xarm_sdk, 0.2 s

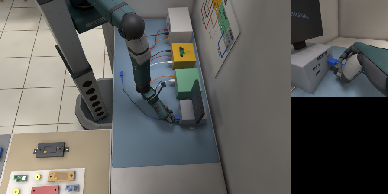R 192 -602 33, 54 -48 -69, -47 -85 22, 0, tips 18 39 105, 19 54 109, 6 45 63. Base. Camera -173 -872 1076, 26 39 -88, 85 -53 1
arm.set_servo_cartesian([192.3, -601.6, 32.5, 162.3, -43.5, -16.8])
arm.set_gripper_position(0)
arm.move_thumb(17.8, 38.9, 104.5)
arm.move_index(19.2, 53.8, 108.8)
arm.move_middle(6.3, 44.5, 63.0)
base.move(0.0, 0.0, 0.0)

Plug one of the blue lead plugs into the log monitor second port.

arm.set_servo_cartesian([194.4, -604.1, 33.9, 161.8, -43.2, -16.2])
arm.move_thumb(18.3, 42.5, 102.4)
arm.move_index(20.7, 43.3, 102.7)
arm.move_middle(6.3, 44.6, 63.0)
